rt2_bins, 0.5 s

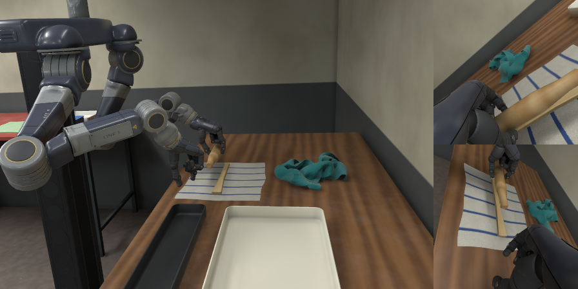R 367 -167 940, 0 0 -100, 54 84 0, 21, tips 15 21 125, 15 72 125, 7 43 74, -10 40 66, -22 39 59. L 409 118 929, 22 0 -97, -97 0 -22, 16, tips 15 -25 124, 15 -67 125, 7 -45 63, -10 -43 56, -22 -42 51. Base. Camera 639 -1202 1351, -16 95 -28, 99 15 -6

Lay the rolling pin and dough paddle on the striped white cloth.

0 125 117 130 128 127 141 198 128 128 128 128 128 128 128 128 128 128 128 128 128 128 128 125 84 89 128 125 129 253 128 128 128 128 128 128 128 128 128 128 128 128 128 128 128 128 128 128
